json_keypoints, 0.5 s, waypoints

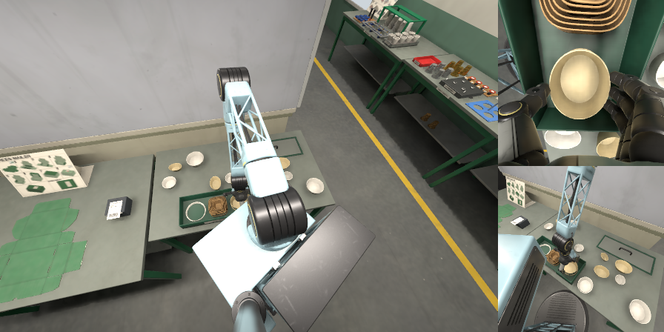R 360 -99 68, 1 -1 -100, 86 -51 1, 106, tips 0 -68 176, 30 57 178, 0 61 178, -30 57 178. Base. Camera -8 157 1185, 40 -35 -85, -66 -75 0
{"arm": {"points": [358.7, -98.2, 188.3, 305.5, -67.0, 67.6, 414.3, -131.0, 69.0], "thumb": [0.0, -68.1, 175.9], "index": [30.3, 57.2, 178.1], "middle": [0.0, 61.5, 178.1], "ring": [-30.3, 56.7, 178.2]}, "base": [0.0, 0.0, 0.000]}

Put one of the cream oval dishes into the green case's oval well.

{"arm": {"points": [358.3, -98.2, 178.6, 311.9, -70.8, 57.8, 407.8, -127.3, 59.5], "thumb": [0.0, -66.8, 175.8], "index": [30.3, 58.0, 178.1], "middle": [0.0, 61.8, 178.2], "ring": [-30.3, 57.6, 178.2]}}
